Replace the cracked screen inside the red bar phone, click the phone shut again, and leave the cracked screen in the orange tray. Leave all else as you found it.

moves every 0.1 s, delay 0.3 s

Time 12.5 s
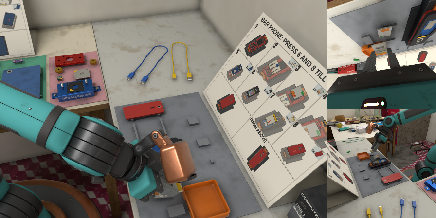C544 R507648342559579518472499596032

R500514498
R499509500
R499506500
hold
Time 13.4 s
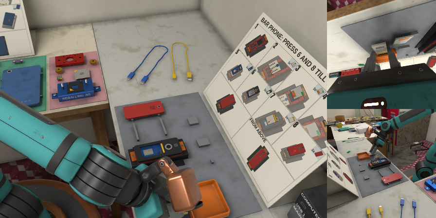C544 R509657336559579517473499596032

hold
hold
R499499499500500500514
R499499499500500500509
hold
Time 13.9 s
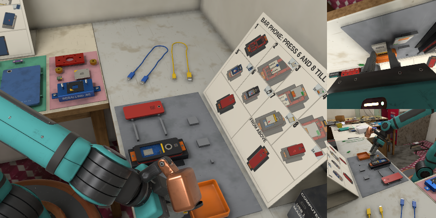C544 R509657336559579517473499596032

hold
R500499500
hold
hold
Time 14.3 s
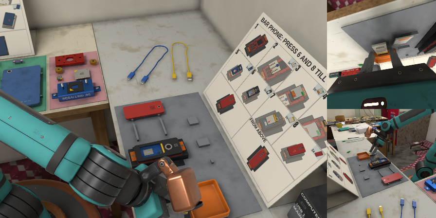C544 R509657335559579517473500596041

hold
R499498499
R499494499
R498488501
R497478507
R495471516
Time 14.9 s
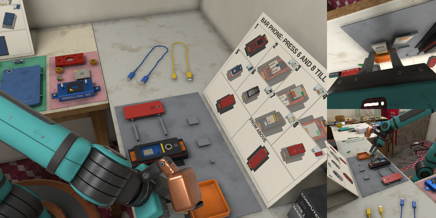C544 R509657335559579517473499596041

R491472532
R488479546500500499520
R485488557
R485494560
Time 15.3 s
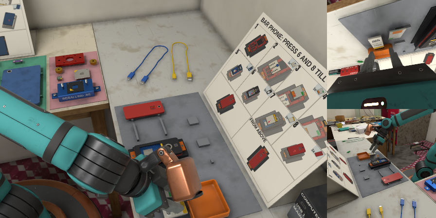C544 R508651338559579517473500596041

R485498561
R486501558
R487505550
R490510540
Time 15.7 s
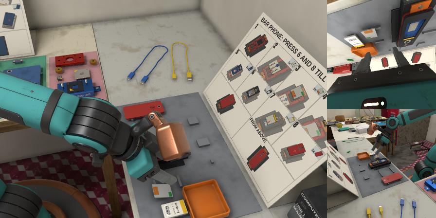C544 R504647356560579516473500596061

R493513525
R496514514
R498513505
R499511502
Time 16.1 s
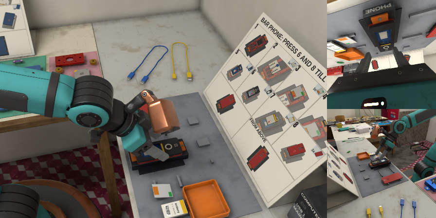C544 R500649372560578516473500596061

R500508500
R500505500
hold
hold
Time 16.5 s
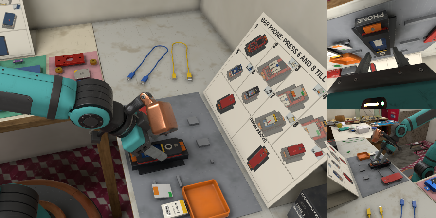C544 R499653375560578517473500596061

hold
R499500499500500500460
R499499499500500500460
R499499500500500500460
R499499500500500500490
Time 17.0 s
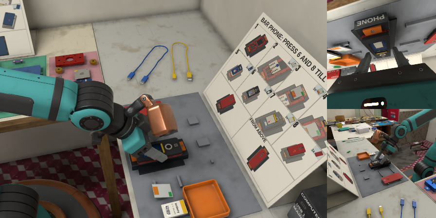C544 R499654375560578517473500596061

R499499500500500500490
R499499500500500500490
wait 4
R499497499
R500494500
R500487500
R501481504
R506479517
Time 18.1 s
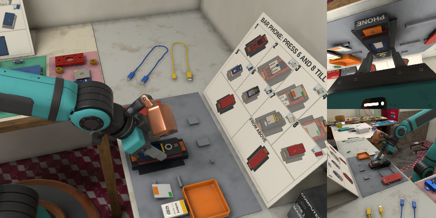C544 R499654375560578517473500596051

R513482534
R519488549
R522493557
R523497561
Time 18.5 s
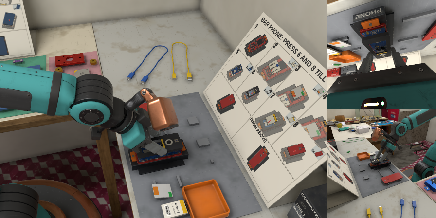C544 R500649376560578517473500596051

R523498563
R523499563
R523500563
R523504561
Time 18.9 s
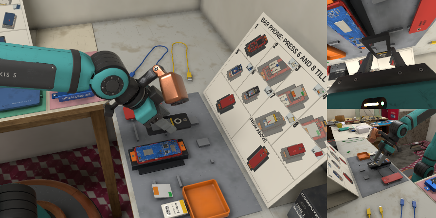C544 R506646393560579516473501596051

R521511558
R516520544
R510527529
R504527514
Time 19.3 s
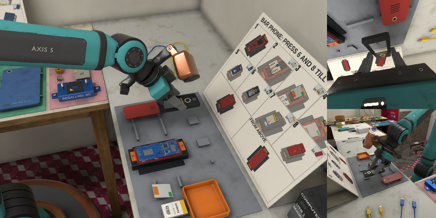C544 R514647414560579516473500596051

R501523505
R500516501
R499511500501500500500
R499508500
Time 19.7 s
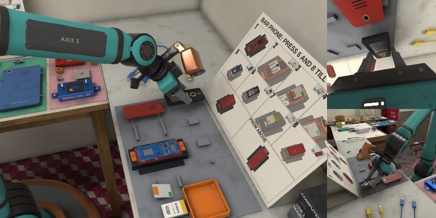C544 R518654426560579517473500596051

R499505500
hold
R499501499
R499500499
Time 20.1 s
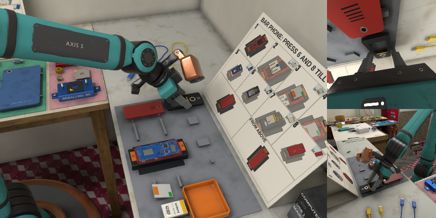C544 R518659426560578517473499596051

hold
hold
R499499500
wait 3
R500499499500500500514
R500499499500500500511
hold
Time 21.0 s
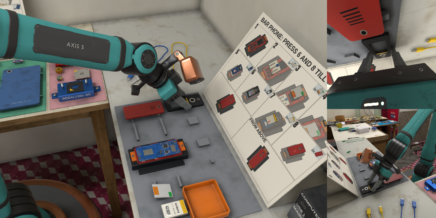C544 R518660426560578517473499596051

hold
hold
hold
R499493500
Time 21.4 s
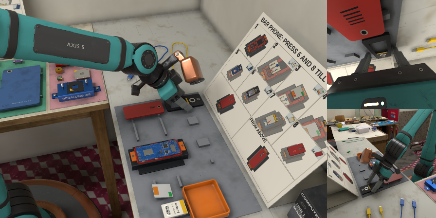C544 R519660426559578517473499596062

R499486499
R497472494
R495463487
R490464471
R485472456500500500494
R481484443
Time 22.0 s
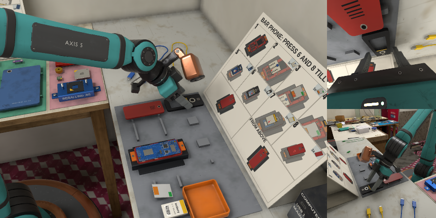C544 R518657426559579517473499596062

R479492438
R479497436
R479499435
R478500435
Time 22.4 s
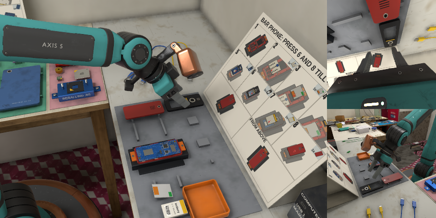C544 R515647414559578518473499596056

R479502437
R481506445
R485511455
R490514470
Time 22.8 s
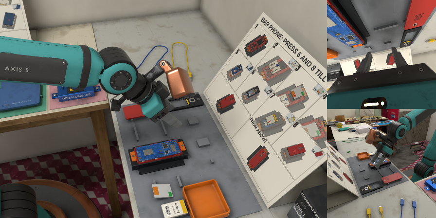C544 R508646393559578518472499596056

R494517483
R498515492
R499512497
R499508499
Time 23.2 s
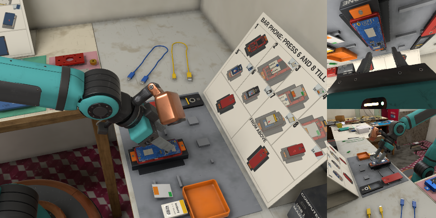C544 R503649377559578518472499596056

R499505500
hold
R500501499
hold
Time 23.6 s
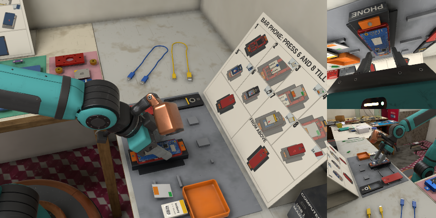C544 R502654375559579518473499596056

hold
hold
R500499500500500500485
hold
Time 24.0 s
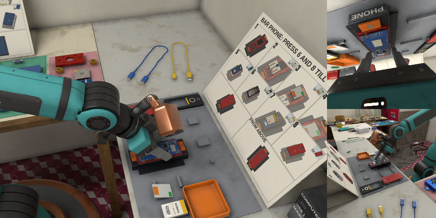C544 R502655375559579517473499596056

hold
R499499500500500500493
hold
hold
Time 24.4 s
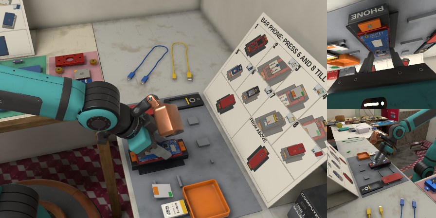C544 R503655375559579517473499596045

R499497499
R499494499
R499487501
R498482505
R495479519
R490481534
R486488548
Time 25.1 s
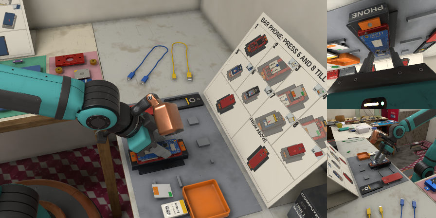C544 R502653375559579517473499596045

R485499554
R487513548501499500500
R490524536
R493526520
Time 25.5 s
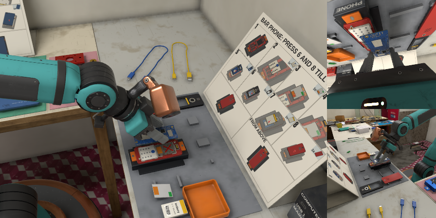C544 R500647384560579517473500596045

R496523510
R498517503
R499512501
R499508500
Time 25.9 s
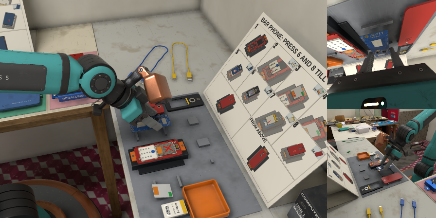C544 R496653398560578517473500596045

R499506499
hold
hold
hold
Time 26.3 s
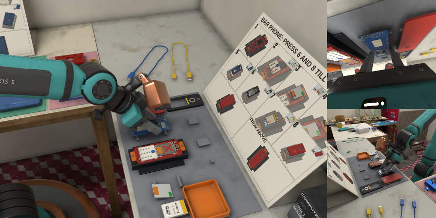C544 R496658398559578518472499596045

R500500500500500500514
R500500500500500500511
R500499500
hold
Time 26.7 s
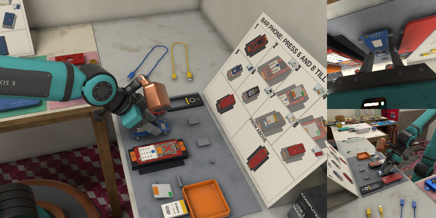C544 R496659398559578518472499596045

hold
hold
R499493499
R500485498
R502472491
